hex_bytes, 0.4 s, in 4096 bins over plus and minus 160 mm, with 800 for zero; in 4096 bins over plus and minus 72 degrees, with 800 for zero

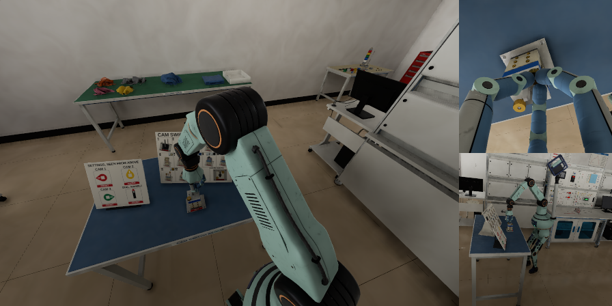R -163 634 442, 0 100 1, 82 0 -57, 6, tips 0 -10 145, 11 2 145, -6 10 145. Base. Camera 748, 0 68 74, 100 0 0

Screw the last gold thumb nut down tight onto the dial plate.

7FE7FC7888017FF807D428007CA80982B8238057CA818807800800800
